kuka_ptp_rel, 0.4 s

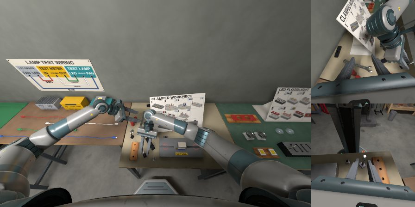R joints 41 7 -70 82 -98 98 -98, 355 75 54, -65 16 -74, 24 97 0, 32. L joints 35 48 -52 110 -103 53 -30, 566 133 166, 22 -67 -71, -95 -31 0, 65. Torso joints 929. Base. Head 0 48. Camera 135 2 793, 67 0 -75, 0 -100 0

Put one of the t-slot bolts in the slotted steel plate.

R: PTP_REL {A1 -0.57, A2 -0.07, A3 -0.52, A4 -0.29, A5 -0.51, A6 -0.72, A7 -0.30}
